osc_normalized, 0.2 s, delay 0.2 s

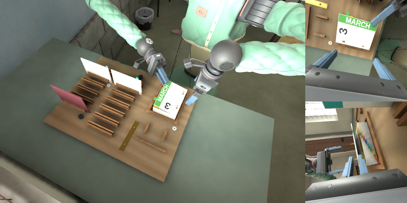R 646 40 917, 46 87 -18, 4 -23 -97, 16. L 660 174 979, 5 -23 -97, -98 -19 0, 110. Base. Camera 1087 260 1530, -45 -29 -85, -57 82 2

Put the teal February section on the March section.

[-0.054, -0.161, 0.100, -0.027, -0.083, 0.066, 0.66, -0.003, -0.004, 0.003, 0.000, 0.000, 0.000, -1.00, 0.000, 0.000, 0.000]
